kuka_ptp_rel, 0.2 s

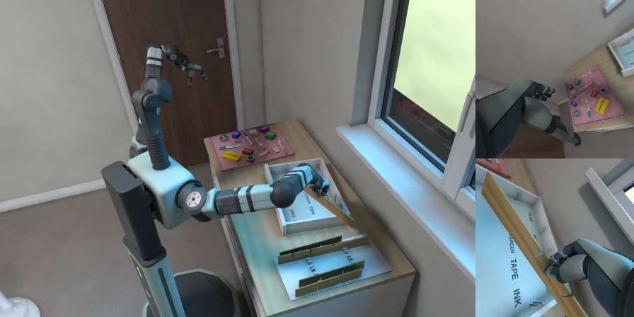R joints 120 53 45 92 35 2 -54, 591 -317 878, 1 5 -100, 100 9 2, 0, tips 13 33 104, 18 47 105, 3 45 105, -10 43 103. L joints 163 -10 -62 78 -77 -39 26, 464 326 1251, 0 0 -100, -100 0 0, 81, tips 13 10 103, 18 -89 104, 3 -89 105, -11 -90 102. Torso joints 669. Base. Camera -380 -1086 2025, 47 64 -60, 76 -64 -9

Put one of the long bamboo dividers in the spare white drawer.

R: PTP_REL {A1 -2.66, A2 -7.50, A3 2.20, A4 -3.19, A5 3.47, A6 4.00, A7 11.96}
